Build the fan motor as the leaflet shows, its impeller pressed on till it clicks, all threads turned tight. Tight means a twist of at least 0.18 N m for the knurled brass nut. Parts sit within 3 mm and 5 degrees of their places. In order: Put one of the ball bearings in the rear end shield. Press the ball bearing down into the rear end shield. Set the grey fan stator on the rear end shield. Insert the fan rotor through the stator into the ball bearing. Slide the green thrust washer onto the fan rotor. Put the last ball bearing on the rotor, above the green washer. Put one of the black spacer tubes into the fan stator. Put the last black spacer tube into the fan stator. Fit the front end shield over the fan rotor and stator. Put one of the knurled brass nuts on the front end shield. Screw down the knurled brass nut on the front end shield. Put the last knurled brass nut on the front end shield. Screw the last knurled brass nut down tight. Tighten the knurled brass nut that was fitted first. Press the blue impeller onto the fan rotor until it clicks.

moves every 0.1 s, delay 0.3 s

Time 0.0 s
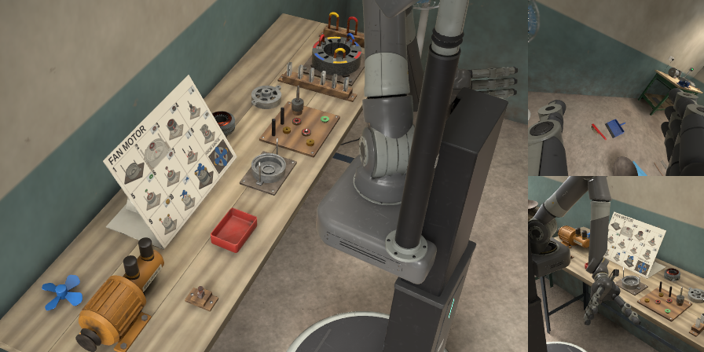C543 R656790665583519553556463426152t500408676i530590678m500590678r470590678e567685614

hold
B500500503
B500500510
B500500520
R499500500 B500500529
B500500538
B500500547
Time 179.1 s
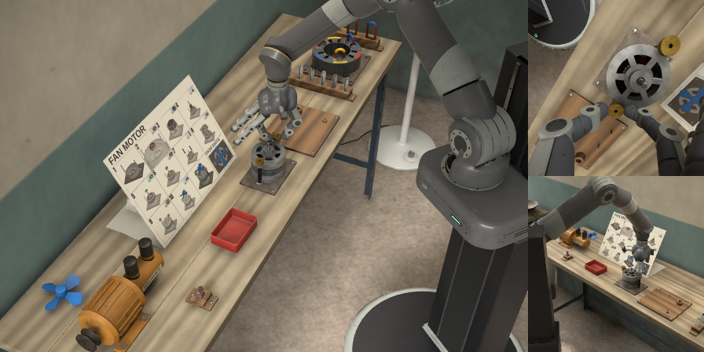C543 R510833655500600500400500503020t500477675i530621660m500520677r470621660e579700625

R500499500500555500500i500492505r500492505
R500499499500555500500i500492505r500492505
R500499499500554500500i500492505r500492505e489496487
R500499500500554500500i500492505r500492505
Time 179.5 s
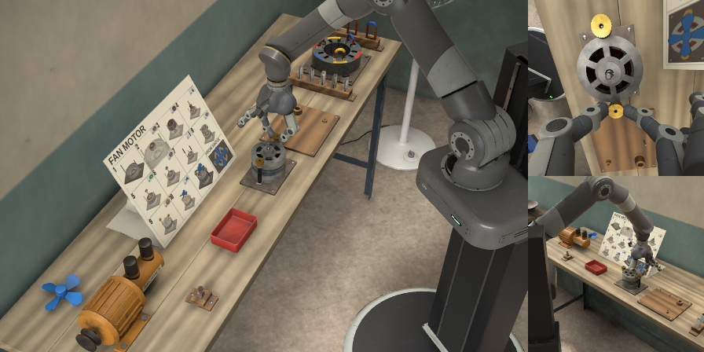C543 R510833655500600500427500569020t500477675i530613666m500520677r470613666e576699621

R500499500500554500500i500492504r500492504
R500499499501554499500e488498485
R500499499500554499500
R500499500500555500500i500496501r500496501
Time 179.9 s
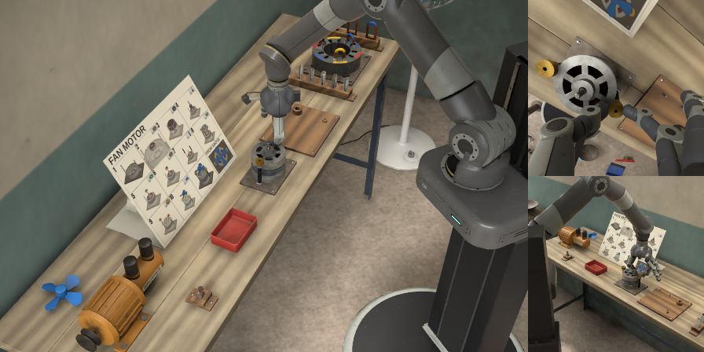C543 R510833655500600500513501599020t500477676i530602673m500520678r470602673e569697613

R500499500500555500500
R500499499501554500500
R500499499501554500500
R500499500500554500500e489502485
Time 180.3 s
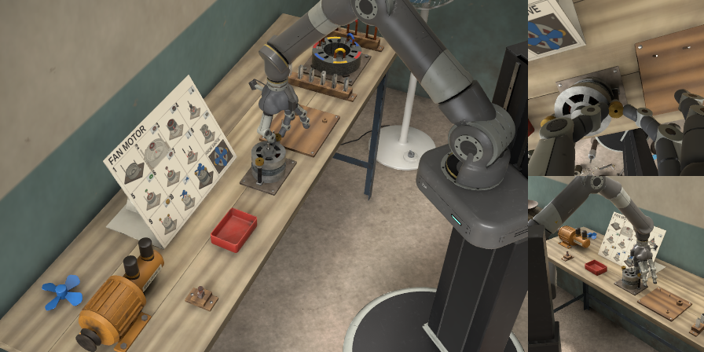C543 R510833655500600500582500557020t500477676i530596676m500520678r470596675e563697606

R500499500500550500500t500508497m500487495
R500499500500530500500t500503499m500496499
R500499499500510500500t500499500m500501500
Rt500498500m500502500
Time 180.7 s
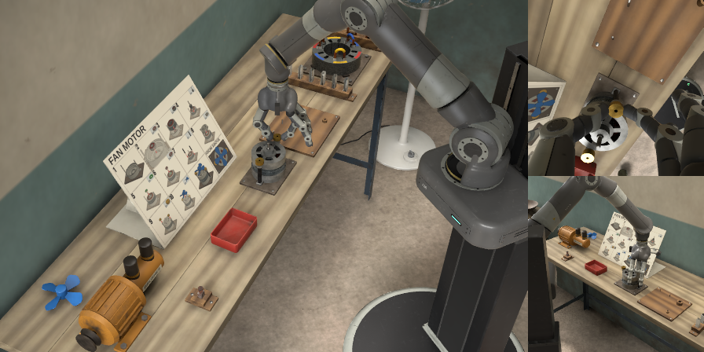C543 R510833655500600500599500487020t500477675i530594676m500520678r470594676e559698601

R500499500500496500500t500497500m500502500
R500499500500477500500
R500500500500456500500i500502499m500501500r500502499
R501500501500447500500e515496517
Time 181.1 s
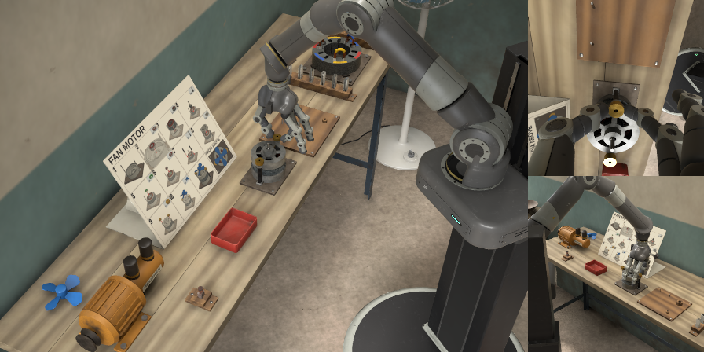C543 R510833655500600500592500462024t500476676i530594676m500523678r470594676e557698598

R500500500500446500500
R500500500500445500500i500510495m500501500r500510495
R500500500500445500500t500499500i500519490r500515492
R501500500500446500500i500518490r500521487e515499518
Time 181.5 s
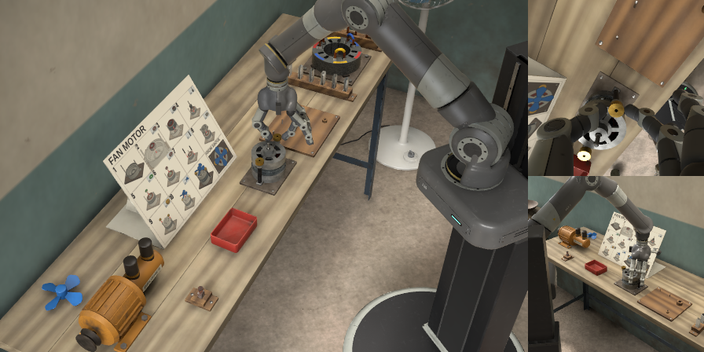C543 R510833655500600500597500525027t500474676i530595675m500524678r470596675e562697605

R501500500499446500500i500518488r500515490
R500500500499446500500i500512491r500511492
R500500499500446500500i500509493r500507495
R500500499500446500500i500505496r500505496
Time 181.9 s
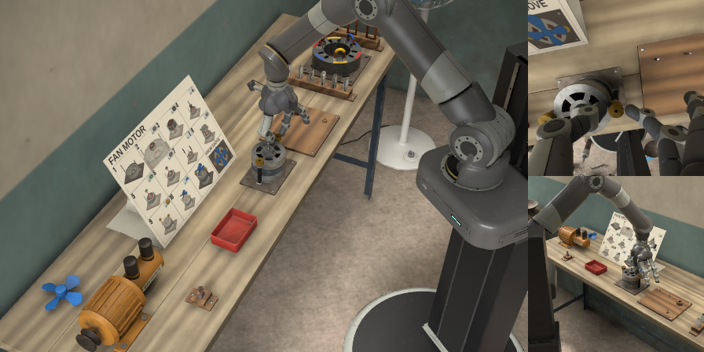C543 R510833655500600501546499589028t500473676i530613666m500525678r470613666e568697612

R500499500499446500500r500505496e514504517
R500500500499446500500
R500500501500446500500
R500500500500446500500
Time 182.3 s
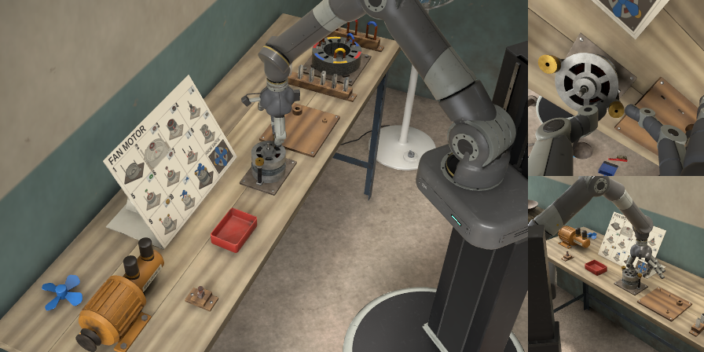C543 R510833655500600501475499597028t500473676i530624658m500525678r470621659e572697616

R500500499499446500500e513506516
R501500500499446500500
R501500501500449500500t500504500m500495500
R500500500500468500500t500505500
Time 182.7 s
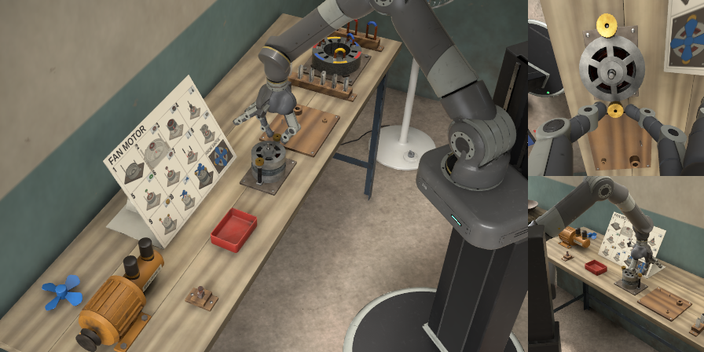C543 R510833655500600500407500537028t500473676i530625657m500525678r470624657e579700624

R499500499500489500500m500495500
Rt500501500m500497499
R500500500500505500500t500505498i500498502m500491497r500496503
R500500500500524500500t500509496i500494505m500485494r500493506
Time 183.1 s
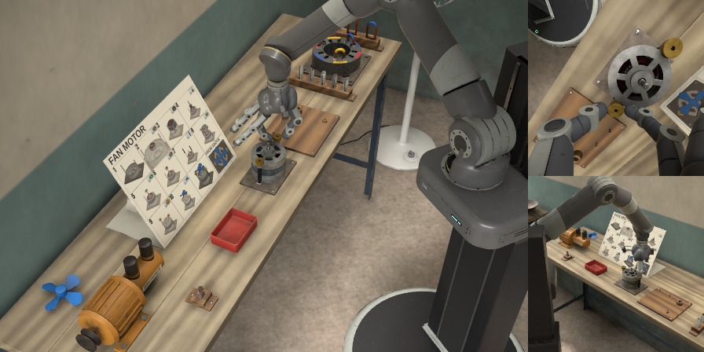C543 R510833655500600500402500478023t500476676i530625657m500522679r470624657e581702628

R500500500500544500500t500511496i500491508m500483493r500492506e493496491
R500500499500553500500t500511496i500491507m500482493r500492506
R500499500500555500500i500492506r500492506
R500499499500555500500i500492506m500483494r500492505
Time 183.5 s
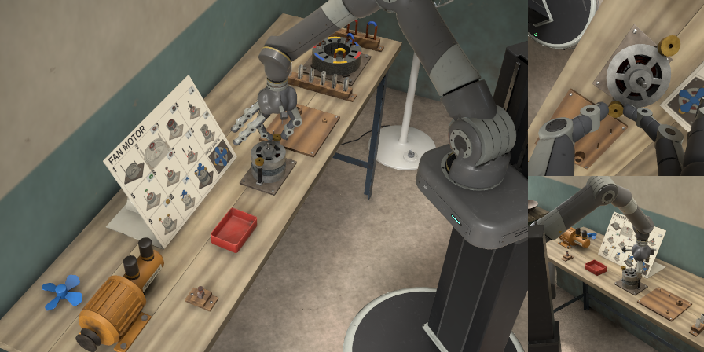C543 R510833655500600500400500494020t500477676i530623659m500520678r470621659e580701626

R500499499500555500500i500492505r500492505e490495487
R500499499500554500500t500511496i500492505r500492505
R500499499500554500500i500495503r500492505
R500499499500554500500i500494503r500493504
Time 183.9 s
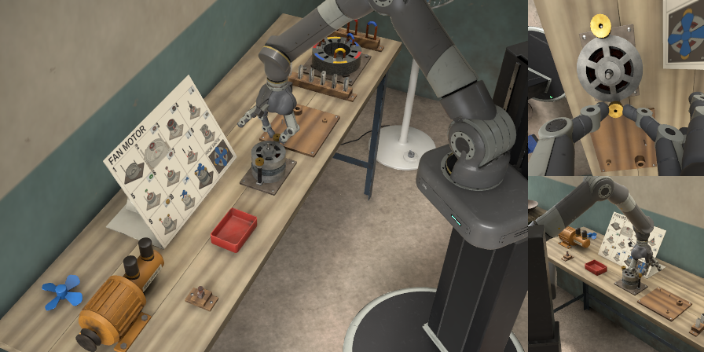C543 R510833655500600500435500576019t500477675i530612668m500520678r470610667e575698619

R500499499500554500500r500492504e489498486
R500499500500554500500i500495502r500492504
R500499500500555500500i500495502
R500499499501555499500i500495502e487499485
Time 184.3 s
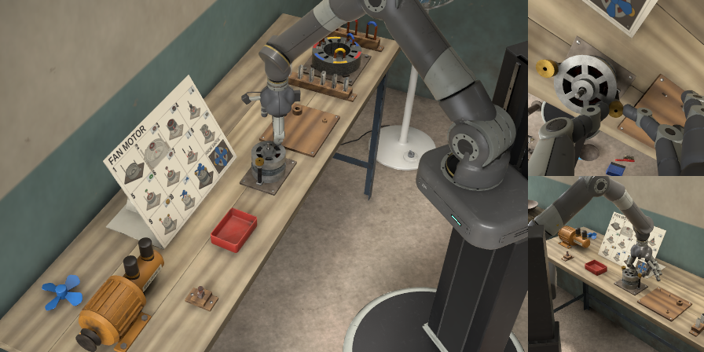C543 R510833655500600500513500599019t500477675i530603673m500520678r470602673e569697613

R500499499500554499500i500495502
R500500500500554500500
R500499500501554500500
R500499500501554500500
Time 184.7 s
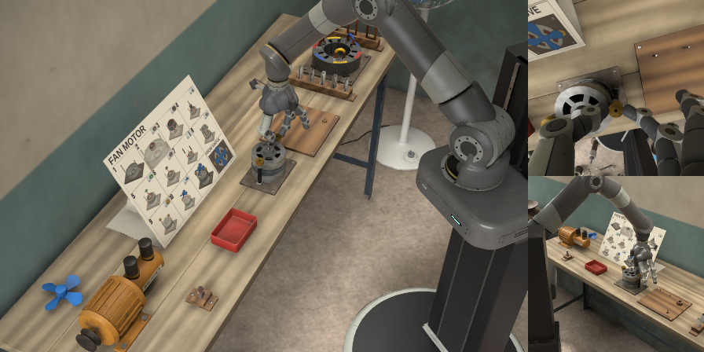C543 R510833655500600500582500557019t500477675i530597675m500520678r470595676e564697607

R499499500500550500500
R499499500500531500500e494502492
R500499500500511500500
R500499500
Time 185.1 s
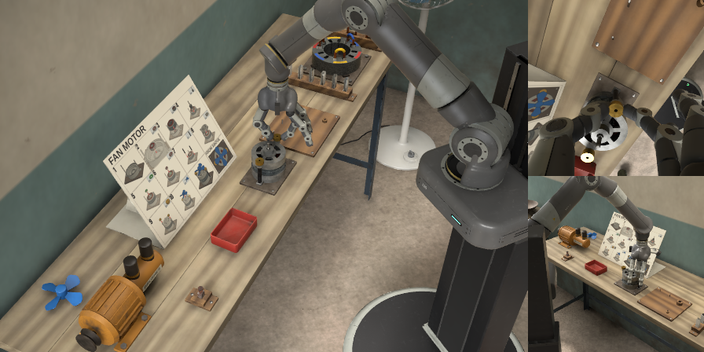C543 R510833655500600500598500478019t500477675i530595676m500520678r470595676e558698599

hold
Rt500508497m500486495
R500499500500499500500t500503499m500495498
Rt500499500m500501500
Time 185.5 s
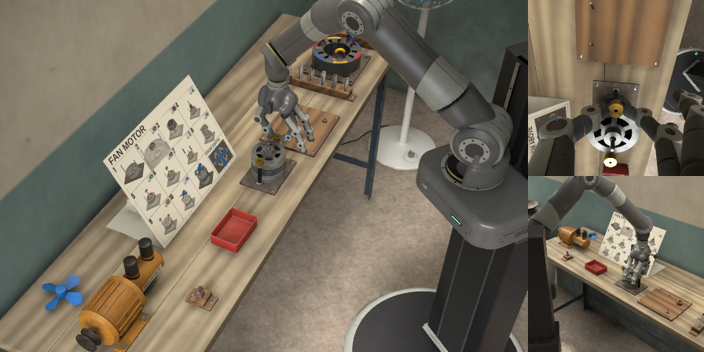C543 R510833655500600500592500460019t500477675i530595676m500520678r470595676e557698598

Rt500498500m500502500
R500500500500496500500t500497500m500503500
R500500500500477500500
R500500500500457500500
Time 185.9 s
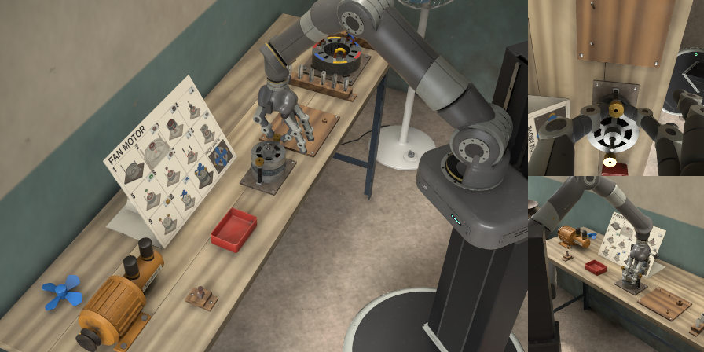C543 R510833655500600500592500461022t500476675i530595676m500522678r470595676e557698599

R501500500500447500500i500505498m500501500r500505497
R501500500500445501500i500511494r500511494e516496518
R500500500500446501500i500519489r500517491
R500499500500446500500i500520488r500516491
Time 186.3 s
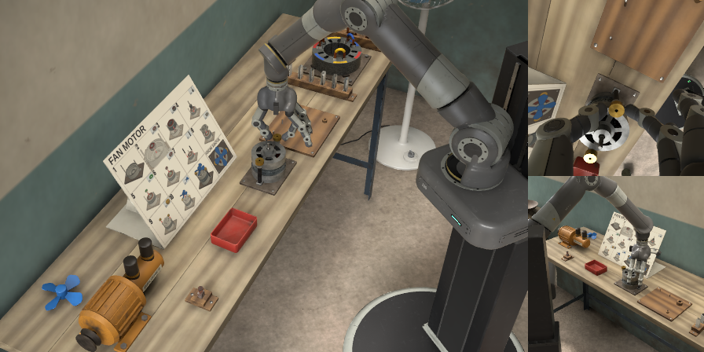C543 R510833655500600500600500504027t500474675i530595676m500524678r470595676e559698601

R500500499500446500500t500499501i500517489r500517489e514500517
R500500499500446500500i500511491r500513490
R501500500499446500500i500506495r500509492
R500500500499446500500i500504496r500504496
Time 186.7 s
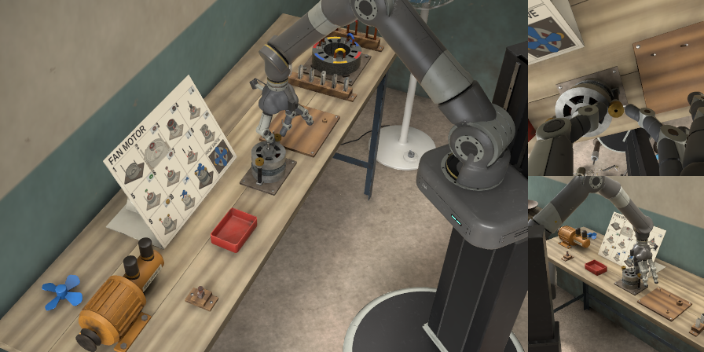C543 R510833655500600500555500583028t500474675i530618663m500525678r470615665e567697610

R500500500500446500500r500505496e513503517
R500500500500445500500r500505496
R501500500500446500500r500505496
R500500500500446500500i500503497
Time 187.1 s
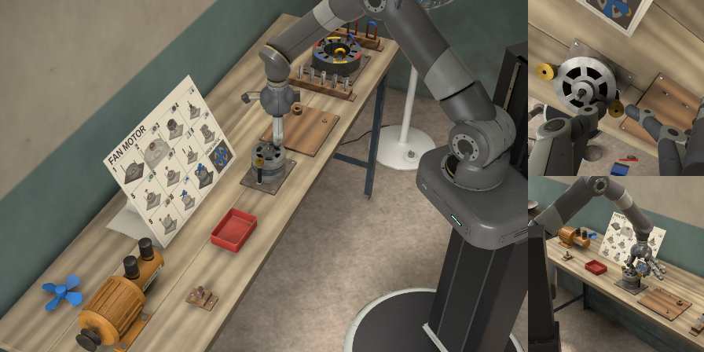C543 R510833655500600500486500599029t500473676i530624658m500525678r470620661e571697615

R500500500500446500500i500503497
R500500500500446500500i500503497e513506515
R501500500500446500500i500503497
R500500500500450500500t500505500i500507494m500495500
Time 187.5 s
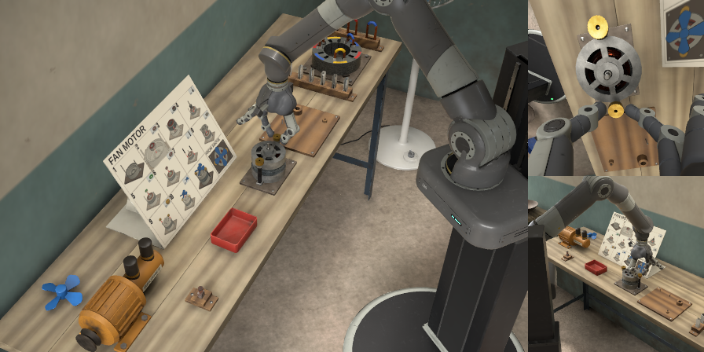C543 R510833655500600500417500556029t500473676i530619662m500525678r470624657e576699621

R500499500500468500500t500504499i500507494m500496499r500499501
Rt500507498i500504497m500490497r500496504
R500500500t500502499i500503497m500498499r500499500
R500500500500505499500t500506498i500499500m500492497r500499501
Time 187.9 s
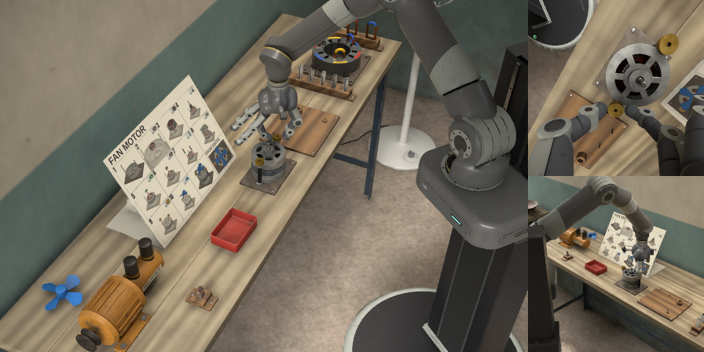C543 R510833655500600500402500482025t500475676i530620662m500523678r470625657e581701627

R500500500500524500500t500510497i500496503m500486495r500496503
R500500500500544500500t500512496i500493505m500482494r500494505e493496492
R500499500500553500500i500494505r500491507
R500499500500555500500i500496503r500492506
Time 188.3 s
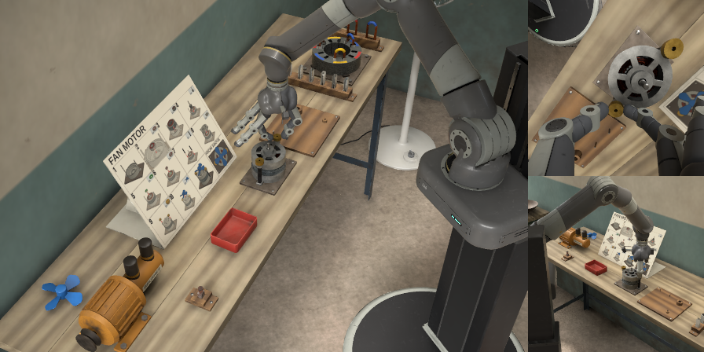C543 R510833655500600500400500494020t500477676i530618663m500520677r470621661e581701627

R500499499500555500500i500498501r500493505
R500500499500554500500i500498501r500494504
R500500500500554500500r500494504e490497488
R500499499500554500500
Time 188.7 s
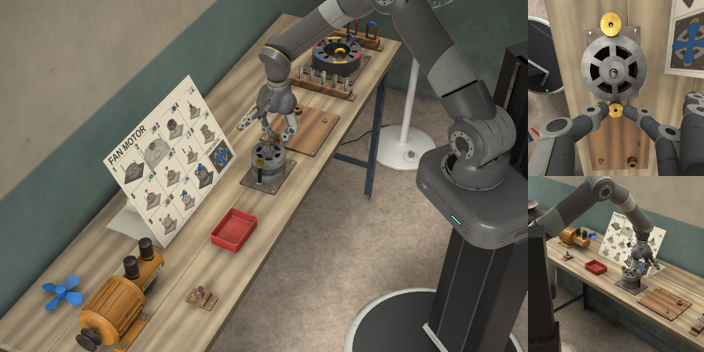C543 R510833655500600500428500569019t500477676i530609670m500520678r470612668e576699621

R500499499500555500500r500496503
R500500500500554500500
R500500500500554500500e489498486
R500499500500554500500r500502498
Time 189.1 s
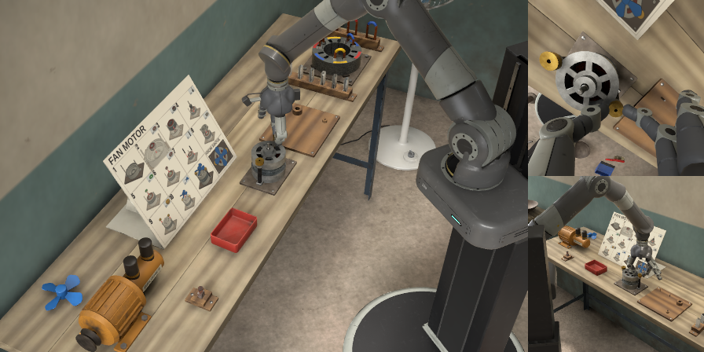C543 R510833655500600500503500600019t500477676i530603673m500520678r470606671e571697615

R500500499500554500500
R500500499501555500500e487500484
R500499500501555499500
R500500500500554500500
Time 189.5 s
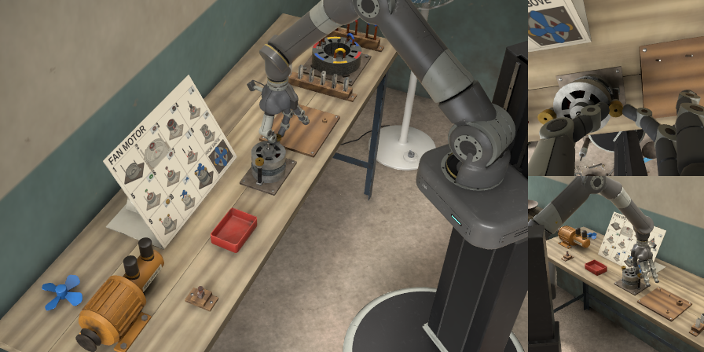C543 R510833655500600500576501565019t500477676i530603673m500520678r470603673e565697608

R499500500500554500500
R500499500500550500500t500508497i500504498m500487495r500505497e489503486
R500499500500530500500t500503499i500501499m500496499r500502499
Rt500499500i500499500m500501500r500501500
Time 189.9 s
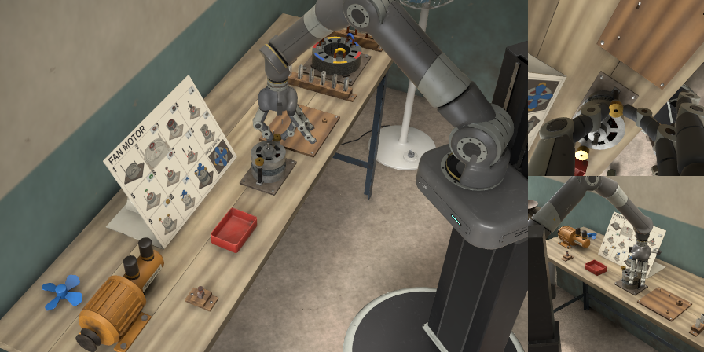C543 R510833655500600500599500487019t500477676i530603673m500520678r470602674e559698601

R500500500500501500500t500498500i500499501m500502500
R500500500500497500500t500497500m500503500
R500500500500477500500t500497500r500499501
R500500500500456500500i500503498m500502500r500503498
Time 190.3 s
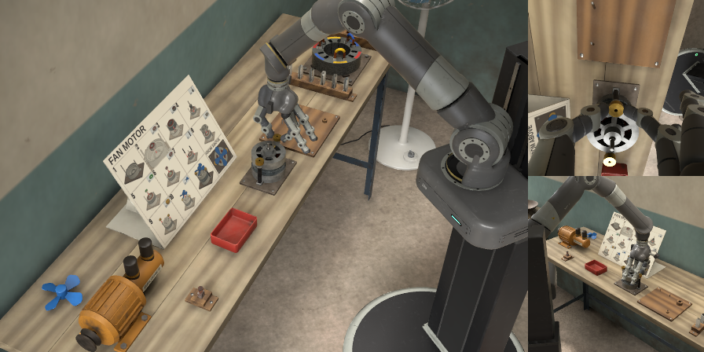C543 R510833655500600500592500461023t500476676i530603673m500522678r470602674e558698599

R500500500500447500500i500508495r500509494
R500500500500446500500i500511492e515497517
R500500500500445500500i500511492r500515489
R501499500500445500500i500510492r500512492
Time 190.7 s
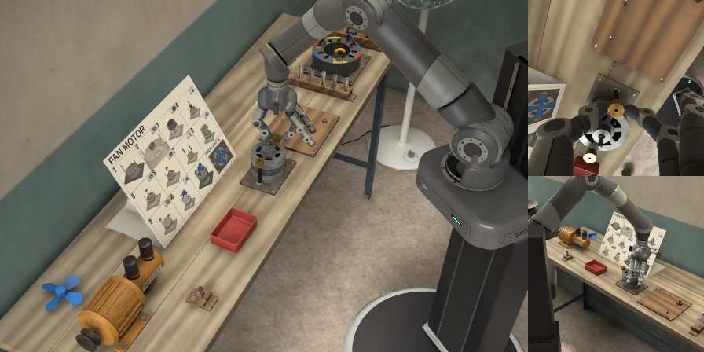C543 R510833655500600500599500515028t500473676i530606671m500524678r470602674e561698603

R500499499500446500500i500510491r500517487
R500500499499446500500i500508493e515500518
R500500500499446500500r500508493
R501500501500446500500r500503497
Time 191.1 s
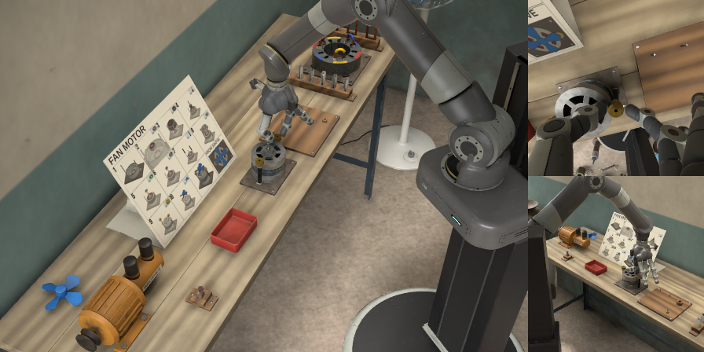C543 R510833655500600500563499577028t500473676i530618663m500525678r470613666e566697608

R500500500500446500500
R500500499499446500500r500501499
R500500500499446500500e514505517
R500500500500446500500
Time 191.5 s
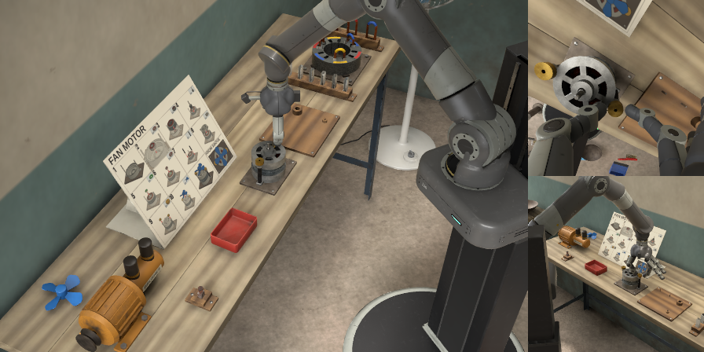C543 R510833655500600501475500597028t500473676i530624657m500525678r470624658e572697617

R501500500500446500500
R500500500500446500500
R500500500499446500500e513507515
R500500500499450500500
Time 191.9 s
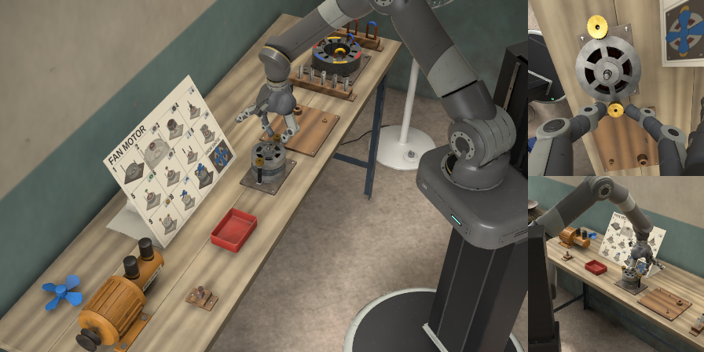C543 R510833655500600500412500547028t500473676i530624657m500525678r470624657e578699623

R500500501500469500500
R500500500500489500500
hold
hold
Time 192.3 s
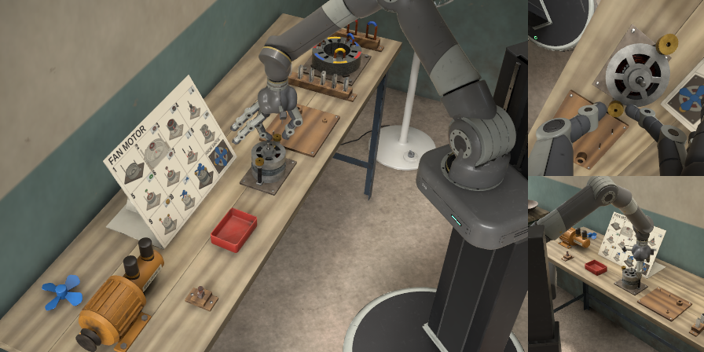C543 R510833655500600500402500483028t500473676i530624657m500525678r470624657e581702627

Rt500504500m500495500
R500500499500500500500t500505500
Rm500495500
R500500500500504500500t500502499m500496498r500499501
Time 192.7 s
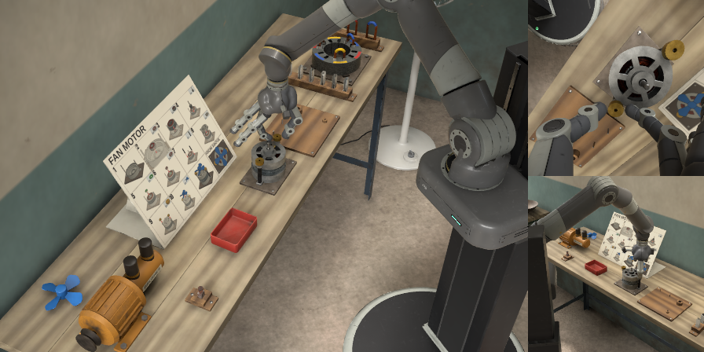C543 R510833655500600500402500479028t500473676i530624657m500525678r470624657e582702628

R500500500500524500500t500506498i500495505m500489496r500494505
R500500500500544500500t500510496i500493506m500483493r500493506
R500500500500553500500t500511496i500493506r500492506e491494489
R500499500500555500500t500511496i500490508m500483494r500492506
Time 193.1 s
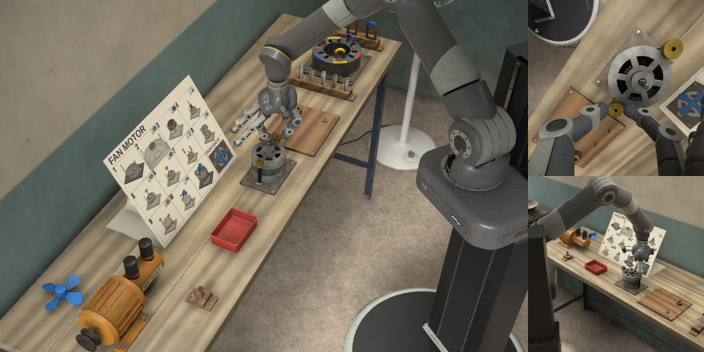C543 R510833655500600500400500494021t500476676i530624658m500521678r470623658e581701627

R500499500500555500500i500493505r500492506
R500499499500554500500i500495503r500492505e490495487
R500499499500554500500i500497502r500492505
R500499499500554500500r500492505
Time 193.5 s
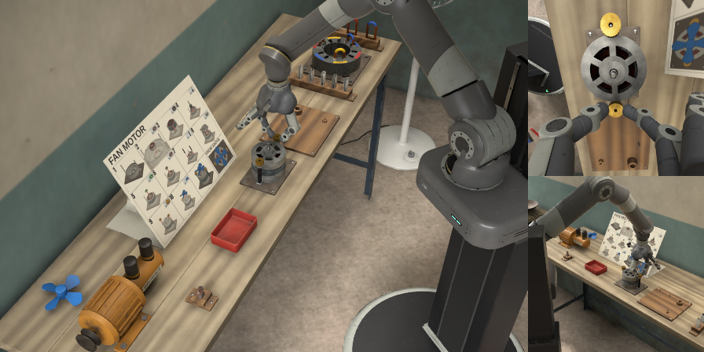C543 R510833655500600500428500569019t500477675i530612668m500520678r470614666e576699621

R500499499501555500500i500503498r500492505
R500499499500554500500r500492505e489498486
R500499499500554500500r500492504
R500500500500554500500
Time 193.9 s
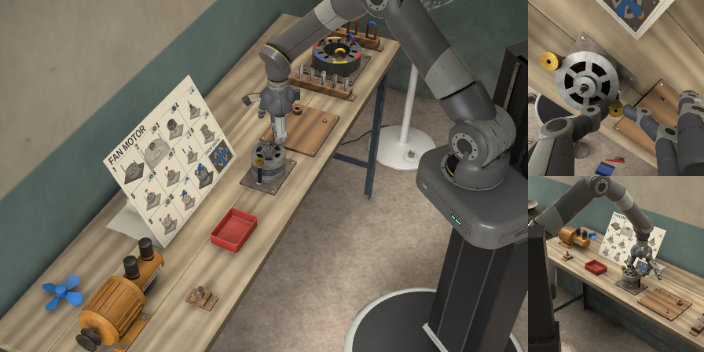C543 R510833655500600500503500600019t500477675i530605672m500520678r470604672e571697615

R500499500500554500500e488500486
R500499500500554500500r500497501
R500499500500555500500
R500499499500555499500e486502484
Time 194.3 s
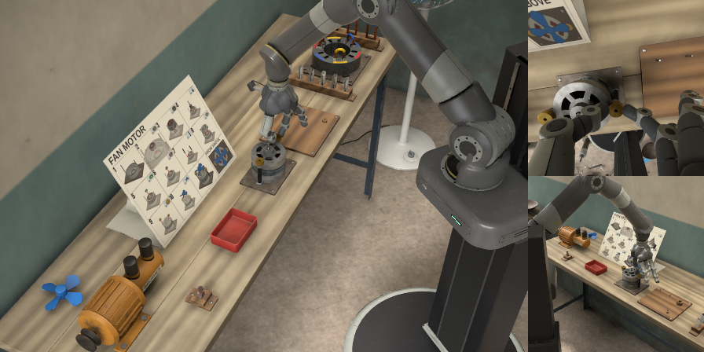C543 R510833655500600500568500573019t500477675i530605672m500520678r470597675e567697610

R500500499500554499500
R499500500500550500500t500508497i500502499m500487495
R499499500501530500500t500503499i500501500m500496498
R500499500501510500500t500499500m500501500
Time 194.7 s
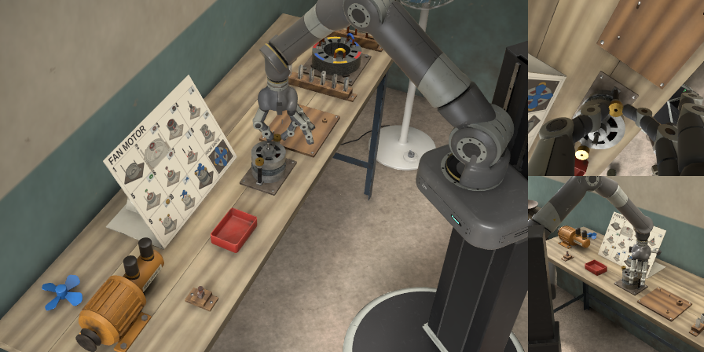C543 R510833655500600499599500488019t500477675i530605672m500520678r470594676e560698601

Rt500497500m500502500
R500499500500496500500t500496500m500502500
R500500499500477500500e508498510
R500500499500456500500t500499500i500502499m500502500r500502499
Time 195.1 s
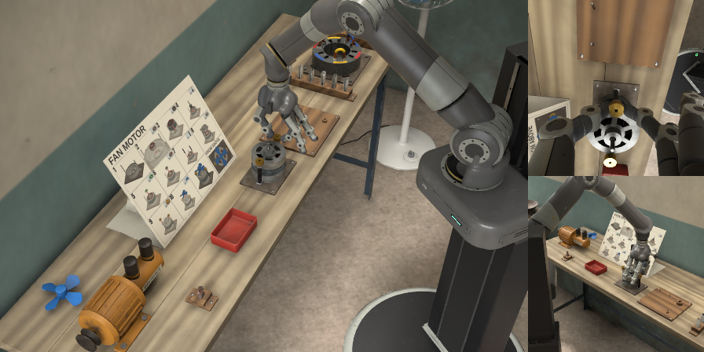C543 R510833655500600500592500461023t500476675i530605672m500522678r470594676e557698598

R501500501500447500500
R500500500500445500500i500503498r500504498
R500500500500445500500i500510493r500515492
R501500500499446500500t500499501i500513490r500520488e515499519
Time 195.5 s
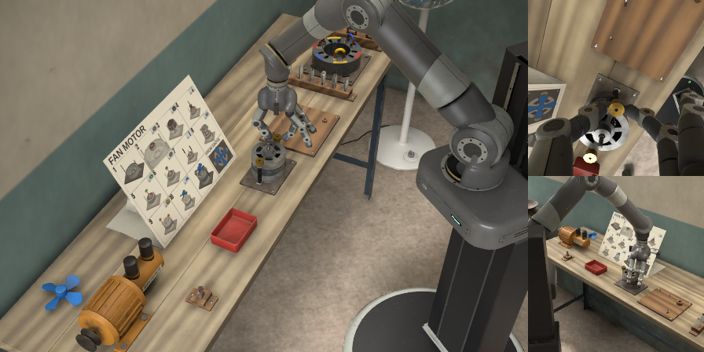C543 R510833655500600500600500505027t500474675i530606672m500524678r470595676e560697602

R501500500499446500500i500512491r500519488
R500500500500446500500t500499500i500509492r500516489
R500500499500446500500i500509492
R500500500500446500500i500505496r500506495e514502517
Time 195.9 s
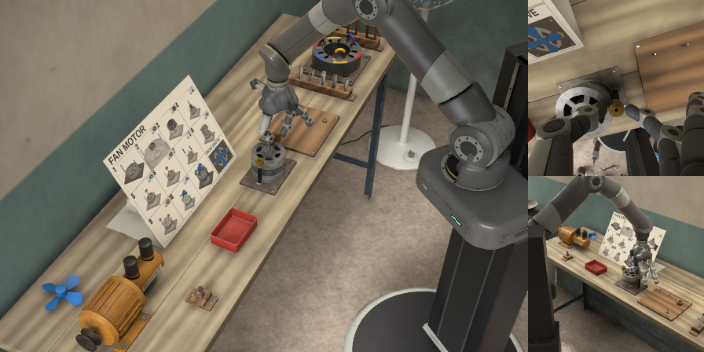C543 R510833655500600500555500584028t500473676i530616665m500525678r470613666e567697611

R501500501500446500500i500503497r500502498
R500500500499446500500i500505496r500502498
R500500499499446500500r500504496
R500499500500446500500e513505515
